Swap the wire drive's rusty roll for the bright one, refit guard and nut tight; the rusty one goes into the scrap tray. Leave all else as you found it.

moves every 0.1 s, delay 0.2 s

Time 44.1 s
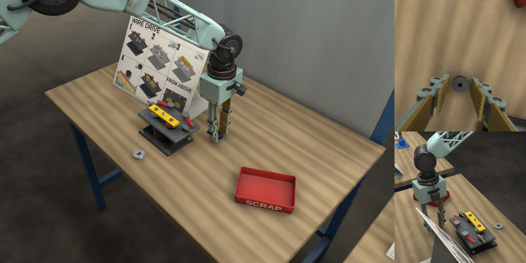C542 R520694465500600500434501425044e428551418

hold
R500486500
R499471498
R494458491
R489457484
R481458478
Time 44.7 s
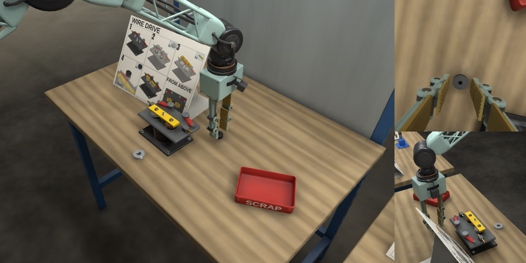C542 R519685464501600501434501425044e425543415

R475462475498500501500
R468469477494501497500
R462474481490502493500
R455478490487503490500
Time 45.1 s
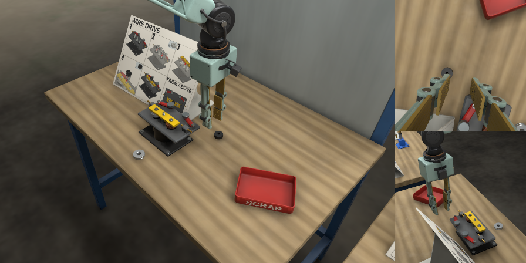C542 R510668454503600500434502425044e414522409

R454485499485503489500
R455492510484503489500
R457497518485503488500
R460504526485503488500
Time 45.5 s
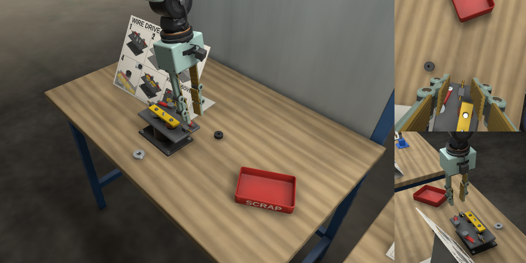C542 R489659452521596481431501428044e394506416

R463509530486503489500
R474517528489503491500
R484522520492502494500
R493522510496501497500
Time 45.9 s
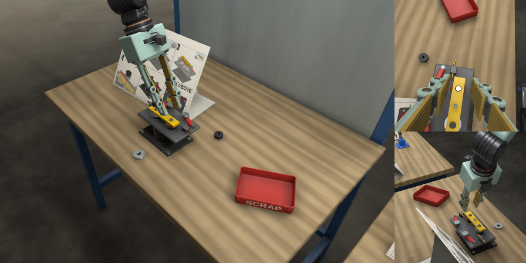C542 R474663464536586464428501431044e382509434

R498519503
R500510499
hold
hold
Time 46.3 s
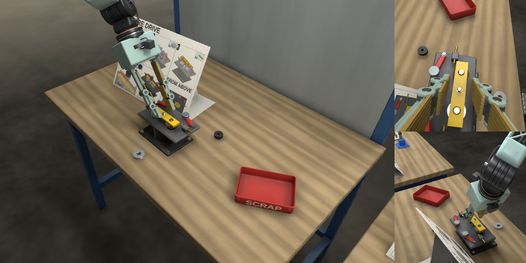C542 R472671466538584460427500432044e383515440

R500499500500500500460
R500501500500500500460
R500500500500500500460
R500500500500500500460
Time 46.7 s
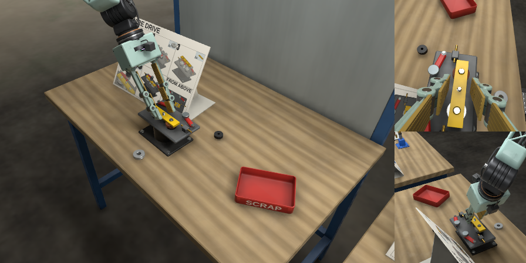C542 R472671466538584461427500431041e383515440

hold
hold
hold
hold
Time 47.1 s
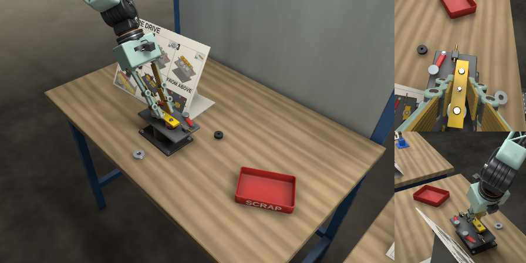C542 R472670466538584461427500431027e383515440

R500488500
R502476498
R508468488500500501500
R517470477
R525477465
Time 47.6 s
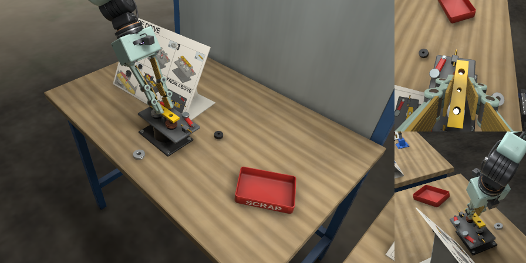C542 R474660463538584461428500431027e381510436

R529486459
R532497456
R531506456
R530517459
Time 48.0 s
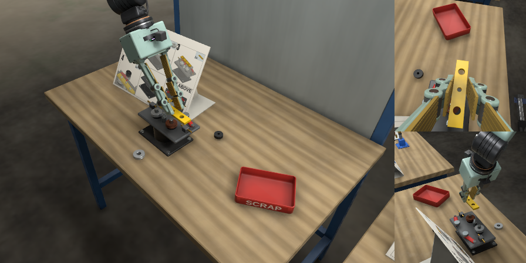C542 R487655445536585461427500431027e387505424

R527526462
R523536467
R519543473
R514549482
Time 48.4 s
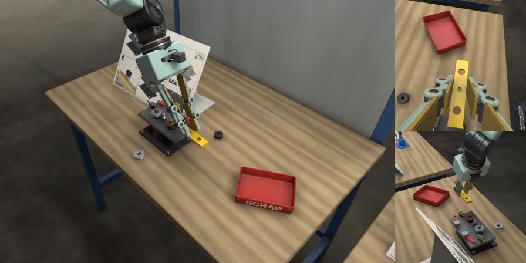C542 R497666430536585460427499432027e398510417

R509550487
R505544493
R502535498
R501525499
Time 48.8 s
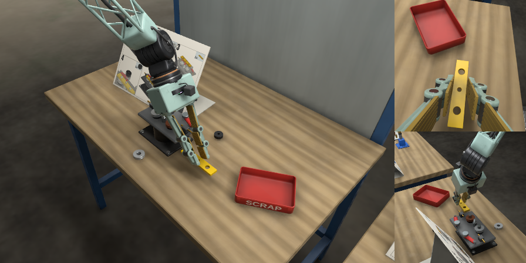C542 R502688423536584460427499432027e409523419

R501517499
R501508499
R500502500
hold
